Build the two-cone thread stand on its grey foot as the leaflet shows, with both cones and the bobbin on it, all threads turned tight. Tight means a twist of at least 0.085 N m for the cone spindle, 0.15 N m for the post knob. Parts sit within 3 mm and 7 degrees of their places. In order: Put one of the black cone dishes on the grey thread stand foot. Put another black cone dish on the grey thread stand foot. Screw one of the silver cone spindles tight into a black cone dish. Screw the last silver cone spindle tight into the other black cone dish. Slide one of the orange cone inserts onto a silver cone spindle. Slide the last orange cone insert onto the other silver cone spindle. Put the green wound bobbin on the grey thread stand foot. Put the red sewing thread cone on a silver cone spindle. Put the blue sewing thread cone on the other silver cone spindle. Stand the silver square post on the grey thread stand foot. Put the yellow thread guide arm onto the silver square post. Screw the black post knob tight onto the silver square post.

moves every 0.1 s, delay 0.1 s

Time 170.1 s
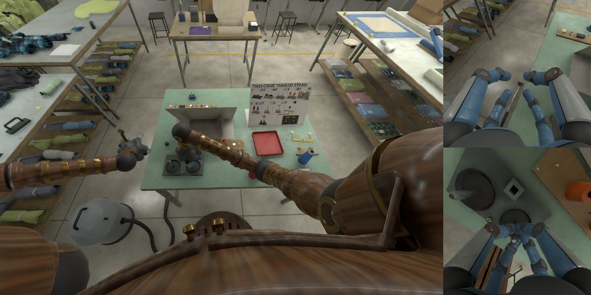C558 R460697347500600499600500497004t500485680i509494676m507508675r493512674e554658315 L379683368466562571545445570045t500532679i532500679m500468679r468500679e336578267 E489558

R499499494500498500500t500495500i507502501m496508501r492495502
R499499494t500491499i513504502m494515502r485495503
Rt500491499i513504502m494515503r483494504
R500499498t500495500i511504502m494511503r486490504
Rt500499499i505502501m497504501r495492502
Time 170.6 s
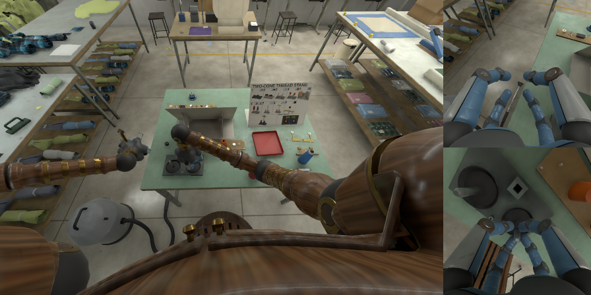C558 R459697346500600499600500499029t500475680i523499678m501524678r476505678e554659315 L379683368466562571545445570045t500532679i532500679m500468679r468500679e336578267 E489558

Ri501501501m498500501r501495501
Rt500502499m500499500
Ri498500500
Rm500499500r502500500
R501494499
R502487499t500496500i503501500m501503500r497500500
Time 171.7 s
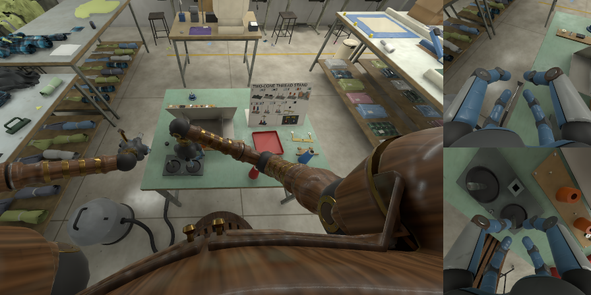C558 R462686348500600504600499510043t500469679i531500679m500531679r469500679e558652325 L380682369467563570543444571048t500534679i533500679m500466679r466500679e337578267 E489558

R537486518509475497500m500501500e536483517 L540485508493490486500
R540489520509474496500e541482515 L547486509492489485500
R542490521509475494500e543478515 L548489510492489486500
R543491522509476493500e545475513 L548491510492489487500
R544493523509476492500e547473511 L549493510492489488500
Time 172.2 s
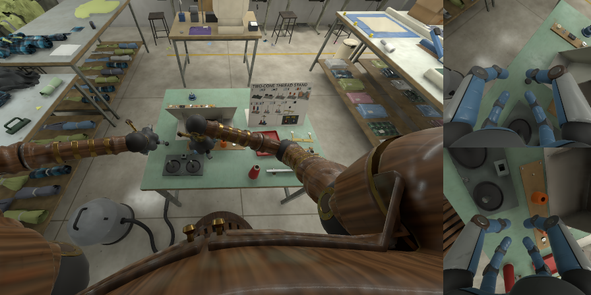C558 R482678359501597522584487553044t500468679i532500679m500532679r468500679e579642334 L401676373473579555515446583058t500539679i538500679m500461679r462500679e341579280 E489558

R544494523508477492500e548471509 L549494510493489489500
R544495522508479492500e548468505 L549496510493489490500
R545496522508479491500e548466502 L549498510493489490500
R545497523508479490500e547464500 L549500510492489490500
R544499523508480490500e544463498 L549502510492488491500
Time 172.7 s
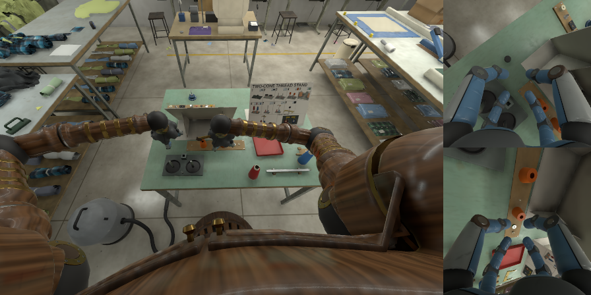C559 R506675372502592540550464579044t500468679i532500679m500532679r468500679e607625337 L428675378482591538485459590058t500539679i538500679m500461679r462500679e354587299 E489558

R544499522508480489500e542460496 L548502510492488492500
R543500522508480488500e539460494 L548504509492488492500
R543501522508481487500e535460493 L547506509491487492500
R543503522509481486500e531461492 L543508509491487492500
R543504522509480486500e528460491 L540509509491487492500
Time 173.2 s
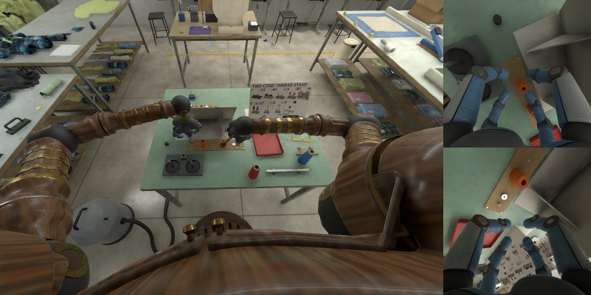C559 R532676387504582557501443582044t500468679i532500679m500532679r468500679e633599333 L458678384491598516455482588058t500539679i538500679m500461679r462500679e378599318 E489558

R542505522509480484500e523461493 L533511507492488494500
R540506521509481483500e517465495 L526511505493490495500
R537508519509481482500e510470498 L518511503495492496500
R534509517509482482500e506475500 L512510502497494497500
R528508514508485484500 L506508500498497498500
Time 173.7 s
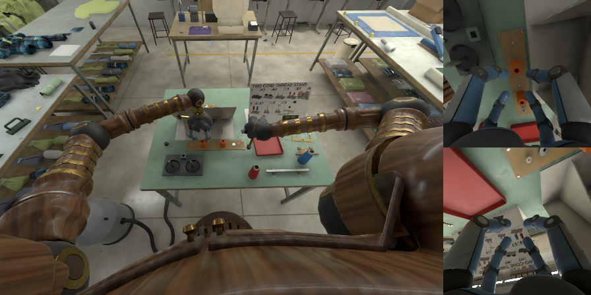C559 R553679399504571571457438565044t500468679i532500679m500532679r468500679e641583330 L473684387498600501438498579058t500539679i538500679m500461679r462500679e390605323 E489558

R522506511506488486500 L500505500
R514504506504492490500
R507502502503496494500e502505497 L498500499
R502501500e502509496
hold
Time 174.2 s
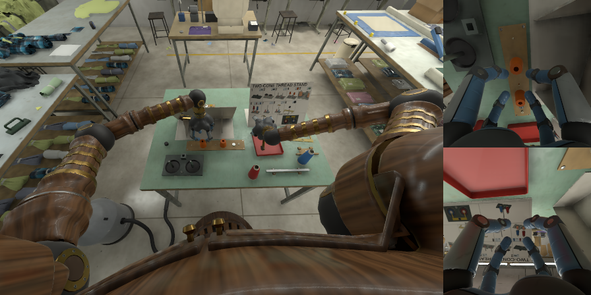C559 R564683405504562579431445547044t500468679i532500679m500532679r468500679e643578329 L474687387500600499436501577058t500539679i538500679m500461679r462500679e392606324 E489558

R500498499500500500500
R499498499
hold
R499499499
hold
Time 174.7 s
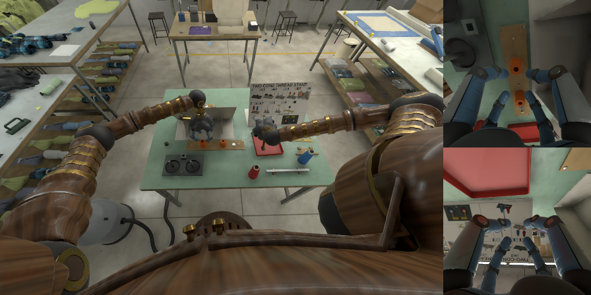C559 R564683405504562579431445547044t500468679i532500679m500532679r468500679e643578329 L474687387500600499436501577058t500539679i538500679m500461679r462500679e392607324 E489558

hold
L499500498
R498499498 L498500498
hold
R498498499 L498499499
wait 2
